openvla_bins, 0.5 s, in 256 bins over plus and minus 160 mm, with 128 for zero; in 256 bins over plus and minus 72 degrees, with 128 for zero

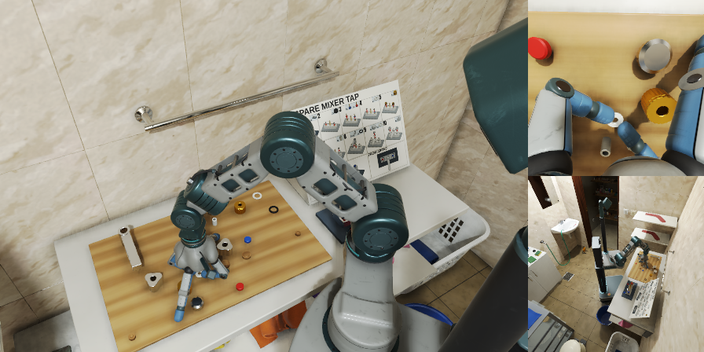R -170 268 1070, -2 74 67, -96 -19 19, 13, tips 0 -16 127, 128 0 134, 0 16 127, -128 0 134. Base. Camera 916, 2 -74 -67

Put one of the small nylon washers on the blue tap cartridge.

129 111 113 128 128 128 0 128 128 128 122 128 134 128 128 128 135 128 135 128 128 128
